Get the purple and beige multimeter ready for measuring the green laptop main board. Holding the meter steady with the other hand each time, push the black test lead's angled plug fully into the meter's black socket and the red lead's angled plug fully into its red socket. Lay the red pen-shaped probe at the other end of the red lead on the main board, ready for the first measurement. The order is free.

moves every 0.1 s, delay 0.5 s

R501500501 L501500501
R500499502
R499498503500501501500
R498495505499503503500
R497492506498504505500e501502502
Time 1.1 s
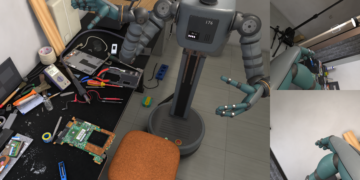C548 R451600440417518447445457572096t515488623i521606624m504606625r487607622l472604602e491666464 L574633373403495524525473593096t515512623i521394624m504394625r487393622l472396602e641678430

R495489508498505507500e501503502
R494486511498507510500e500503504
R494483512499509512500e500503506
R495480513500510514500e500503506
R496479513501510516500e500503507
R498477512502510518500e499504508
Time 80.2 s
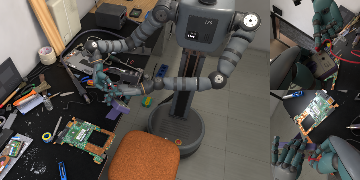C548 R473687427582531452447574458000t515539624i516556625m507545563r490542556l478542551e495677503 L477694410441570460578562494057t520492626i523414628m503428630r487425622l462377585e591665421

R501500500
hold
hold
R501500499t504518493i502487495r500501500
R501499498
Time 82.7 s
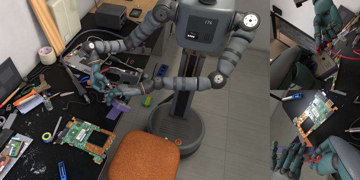C548 R470687426582531451447574458000t514535624i517556624m507545563r490543556l478542551e493676501 L477694411441570460578562494057t520492626i523413628m503428630r488426622l462377585e590665421

R499505499492502497500t500491500i500507500r500499503l500500502
R499505499492502497500r500500502
R499505499492501496500l501499502
R500505499492501496500r500501502
R499505499492501496500
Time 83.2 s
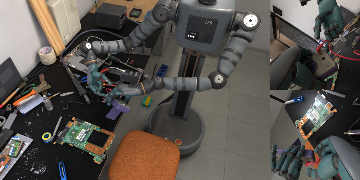C548 R467688427582524448449573453033t515514624i515582625m507543569r490541562l478540557e493676501 L477694411441570460578563494057t520492626i523413628m503428630r488426622l462377585e591665421

R499504499492502496500
R499504499492502496500
R501504498493501497500
R504502497496500498500
R506500496
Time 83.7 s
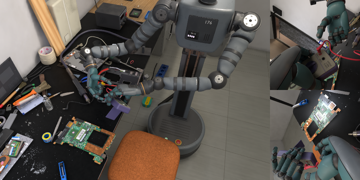C548 R465690426582510444453568444046t515505624i515588625m507544574r490540565l479539560e497679499 L477694411441570460578563494057t520492626i523413628m503428630r488426622l462377585e591665421

R509499495
R511498494
R512499494
R510499494
R508499496
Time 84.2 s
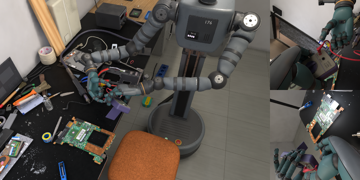C548 R465692425581497441457564436046t515505624i515588625m507544574r490540566l479539560e498680496 L477694411441570460578563494057t520492626i523413628m503428630r488426622l462377585e591665421

R506499497
hold
R502499500
hold
hold
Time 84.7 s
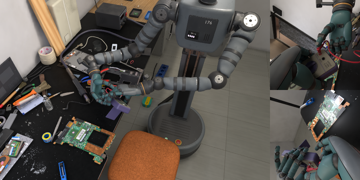C548 R470692421581497442457564436046t515505624i515588625m507544574r490540566l479539560e502682496 L477694411441570460578563494057t520492626i523413628m503428630r488426622l462377585e591665421

R502498502t500502500i500497500
R502497504t500508500i500491500
Rt500511500i500488500
Rt500511500i500488500
Rt500510500i500488500
Rt500501500i500497500r500500499
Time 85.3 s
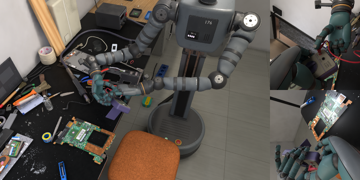C548 R471692420581497442457564436046t515505624i515588625m507544574r490540566l479539560e503683496 L477694411441570460578563494057t520492626i523413628m503428630r488426622l462377585e591665421

Rt501513498i501486497m500500498r500500498l500500498
Rt502526495i503473493m500500497r500500497
Rt504536490i505465488m500500497r500500497l501500497
Rt504538489i506463487m500500497r500500497
Rt504537488i505463486m500500497r500500497l501501497
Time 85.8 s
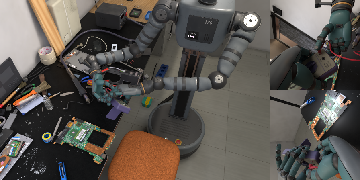C548 R471692421581497441457564436032t514514625i515577626m507544574r490540566l479539560e503683496 L477694411441570460578563494057t520492626i523413628m503428630r488426622l462377585e591665421

Rt503535488i506463486m500500497r500500497
Rt503536488i507463486m500500497r500500497l500500498
R501498501499500500500m500500497r500501497l500500498
R501498501i504462486m500500497l500500498
Rt504537487i507462486m500500497r500501498l500501498
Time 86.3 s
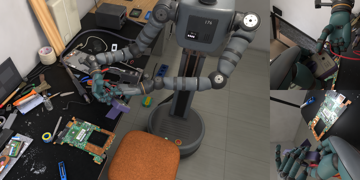C548 R471692421581497441456564436023t515520624i514573625m507544570r490540562l479539557e503683496 L477694411440570461578563494057t520492626i523413628m503428630r488426622l462377585e591664421

Rm500500497r500501498l500501498
Ri507461485m500501498
Rr499501499l500501499
Rt503536487m500501499r499501499
hold
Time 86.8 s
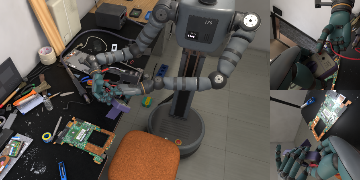C548 R471692421581497441456563436023t515521624i514573625m507544565r490541558l479540553e503683496 L477694411441570461578563494056t521492626i523413628m503428630r488426622l462377585e591664421

Rr500501499
hold
hold
hold
hold
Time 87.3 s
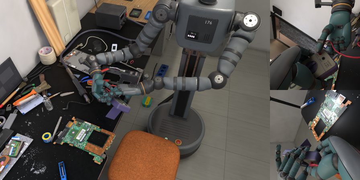C548 R471692421581497441456563436024t515521624i515573625m507545563r490542556l478542551e503683496 L477694411441570460578563494056t521492626i523413628m503428630r488426622l462377585e591664421

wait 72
Rt503535488
Rt502527492i504470491m500499503r500499502l500499501
Rt501509498i502489498m500498507r500498507l501498505
Rt500497500i501503500m500499507r500498506
Rt499495500i501505500m500499508l501499506
Rt499495500r500500502
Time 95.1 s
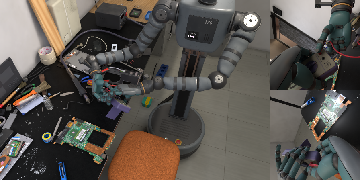C548 R471692421581497441456563436024t515521624i515573625m507545563r490543556l478542551e503683496 L477694411441570460578563494056t521492626i523413628m503428630r488426622l462377585e591664421

Ri501502500r500500502l500499503
Rt500499500r500500502l500500502
Ri500499500r500500502
Rt500501500r500500502
hold
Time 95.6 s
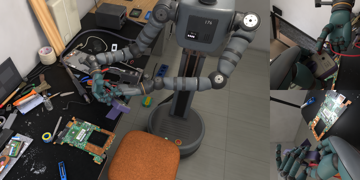C548 R471692421581497441456563436029t515517624i515578625m507543572r490541562l479539557e503683496 L477694411441570460578563494056t520492626i523413628m503428630r488426622l462377585e591664421

R500499502
R497499504
R491500509
R485500513500500501500
R478498516502502503500
R474496517505504506500
R477495514508507508500
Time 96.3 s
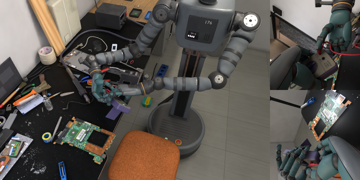C548 R471692422581496441456563436030t515516624i515578625m507543574r490541566l479539560e503683496 L477694411441570460578563494056t520492626i523413628m503428630r488426622l462377585e591665421

R482494509509509510500
R486493505509509512500
R487493504509509512500
R486493505510509512500
R486493505510509512500
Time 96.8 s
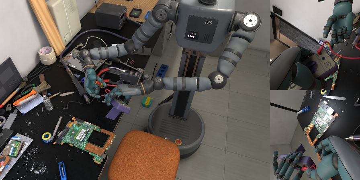C548 R459691429578504438450564441030t515516624i515578625m507543574r490541566l479539560e496679499 L477694411441570460578563494056t520492626i523413628m503428630r488426622l462377585e591665421

R487493504509509512500
R487493504509509512500
R487494504510509512500
R486495503510509512500
R485497502509509512500
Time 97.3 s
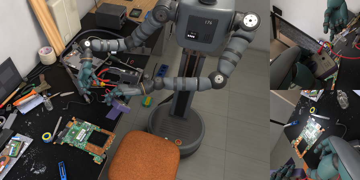C548 R449689431563532429428559463030t515516624i515578625m507543574r490541566l479539560e495677504 L477694411441570460578563494056t520492626i523413628m503428630r488426622l462377585e591665421

R485501500509509512500
R484505498510509512500
R483508496510509511500
R483510495509509511500
R482510495509509512500
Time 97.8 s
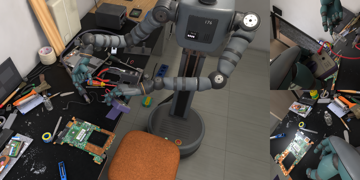C548 R440687433540557428412545486030t515516624i515578625m507543574r490541566l479539560e494675508 L477694411441570460578563494056t520492626i523413628m503428630r488426622l462377585e591665421

R482510496510509512500
R482510495510509512500
R483511495509509513500
R484513495509509512500
R486519495507507509500
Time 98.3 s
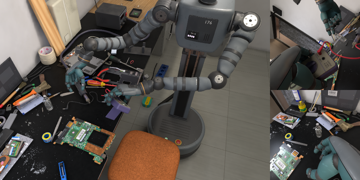C548 R429693431514575436404525509030t515516624i515578625m507543574r490541566l479539560e492674506 L477694411441570460578563494056t520492626i523413628m503428630r488426622l462377585e591665421

R488524495505505506500
R492524497
R496519498
R500511500500500501500
hold
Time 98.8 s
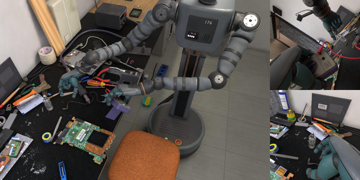C548 R418700428486586450404500527030t515516624i515578625m507543574r490541566l479539560e491675498 L477694411441570460578563494056t520492626i523413628m503428630r488426622l462377585e591665421

hold
hold
hold
hold
R501498501
